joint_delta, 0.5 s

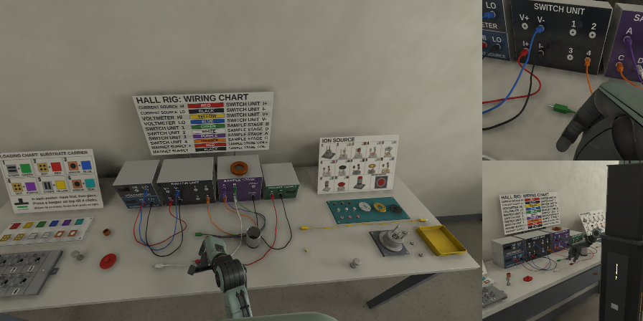R joints -102 -12 121 13 -65 27, -99 411 42, -49 3 -87, 9 100 -2, 10, tips 19 35 149, 21 77 150, 8 52 89, -13 48 79. Torso joints 703. Base. Head 86 42. Camera 36 84 840, 5 74 -67, 100 -7 0

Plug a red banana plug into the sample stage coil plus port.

R493509458498536500499t500500500i500500500m500500500r500500500 B500500500
